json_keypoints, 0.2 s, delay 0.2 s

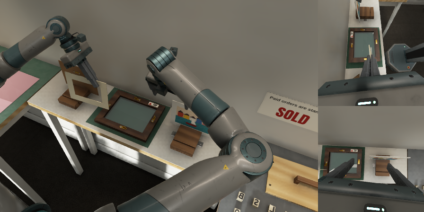R 678 -204 208, 35 -2 -94, -9 -100 -1, 128. L 642 122 179, -6 -51 -86, -99 -9 13, 2. Base. Camera 89 -418 897, 59 27 -76, 43 -90 2
{"right": {"points": [636.5, -201.1, 320.3, 685.3, -130.1, 208.7, 671.4, -277.3, 206.9]}, "left": {"points": [649.6, 182.9, 282.0, 631.1, 121.2, 180.2, 652.7, 123.2, 177.4]}, "base": [0.0, 0.0, 0.000]}

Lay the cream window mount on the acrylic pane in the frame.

{"right": {"points": [657.8, -232.0, 318.9, 738.2, -204.7, 206.3, 644.3, -319.1, 208.8]}, "left": {"points": [650.8, 69.4, 276.4, 639.2, 6.0, 174.7, 658.8, 9.4, 172.3]}, "base": [0.0, -0.1, -0.001]}
